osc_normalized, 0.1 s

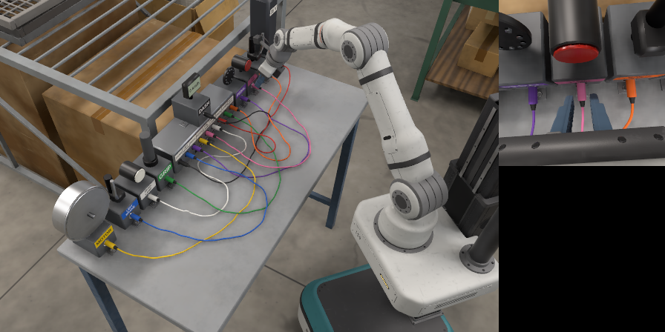R 256 -682 901, 28 -32 -91, -74 -67 1, 23. Base. Camera 711 588 1956, -21 -63 -75, -95 31 0

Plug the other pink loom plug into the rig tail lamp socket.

[-0.055, 0.062, 0.085, 0.000, 0.000, 0.000, -0.14, 0.000, 0.000, 0.000]
